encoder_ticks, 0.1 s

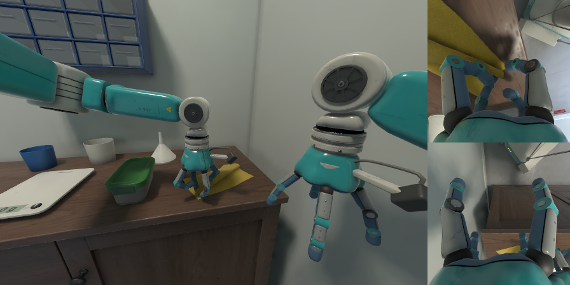R joints 58 4 -45 85 48 -113 -20, 419 12 868, 0 0 -100, 0 100 0, 126, tips 0 -73 123, 72 0 123, 0 72 123, -72 0 123. L joints 55 60 -65 110 -106 83 -55, 415 272 821, -1 0 -100, -42 -91 0, 19, tips 0 23 120, 19 0 91, 0 -10 123, -19 0 91. Torso joints 431. Camera 155 51 1068, 80 52 -31, 55 -84 0
2707,2097,1534,3018,2593,763,1817,126,0,-73,123,72,0,123,0,72,123,-72,0,123,2676,2733,1307,3301,840,2987,1423,19,0,23,120,19,0,91,0,-10,123,-19,0,91,431

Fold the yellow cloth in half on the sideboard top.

2707,2098,1534,3019,2593,763,1817,126,0,-73,123,72,0,123,0,72,123,-72,0,123,2692,2741,1318,3305,862,3003,1423,20,0,23,120,19,0,90,0,-10,123,-19,0,90,431
